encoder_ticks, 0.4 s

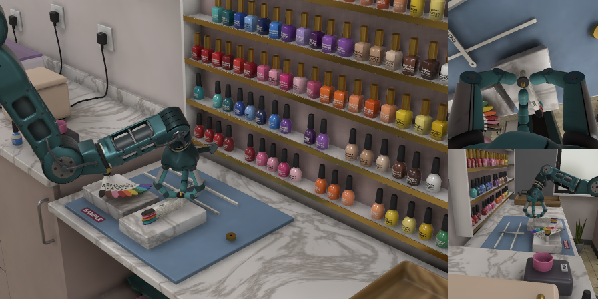R joints 34 16 92 35 -87 122, 464 -181 878, 0 0 -100, -88 -48 0, 27, tips 0 -22 137, 18 10 137, -19 11 137. Torso joints 748. Base. Camera -672 -1148 1709, 73 53 -43, 59 -81 -1
2431,2228,3092,2444,1060,3438,27,0,-22,137,18,10,137,-19,11,137,748,0,0,2048

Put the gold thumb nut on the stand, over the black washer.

2434,2230,3111,2445,1044,3447,28,0,-23,137,19,11,136,-20,12,136,748,0,0,2048
